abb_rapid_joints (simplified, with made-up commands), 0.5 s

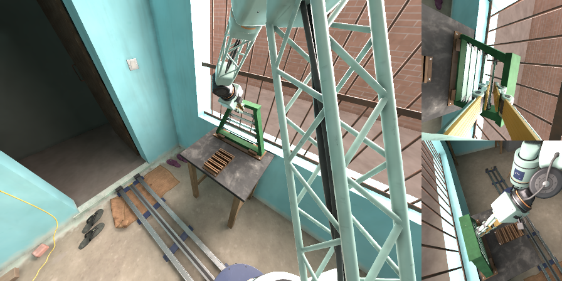R joints -22 36 105 -79 35 30, 929 164 362, 61 -36 -71, 61 -36 71, 12. Torso joints 153. Base. Camera 62 224 848, 73 12 -68, 17 -99 0
MoveAbsJ [-22.4,36.1,105.1,-78.9,35.0,29.5], v10, fine, tool0;
g_MoveTo 12.0;
Set_torso [152.8];
Set_base [0.0,0.0,0.0];

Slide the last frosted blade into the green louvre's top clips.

MoveAbsJ [-26.7,32.3,110.0,-78.3,37.2,32.9], v150, fine, tool0;
g_MoveTo 59.5;
Set_base [0.1,0.1,0.0];
